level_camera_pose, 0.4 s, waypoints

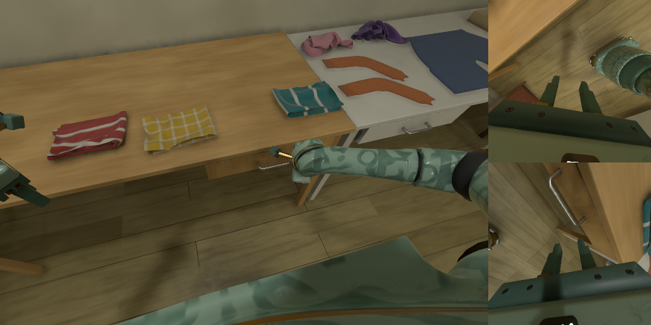R 171 590 384, 7 88 47, 11 -48 87, 31. L -433 402 189, -1 100 0, 86 0 -50, 39. Base. Head -15 56. Camera 1394, 0 83 56, 100 0 0
R543648346507588547511452587031 L392600297499600500586500450039 B500500500 E500500

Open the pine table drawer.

R533659352484577562481436574034
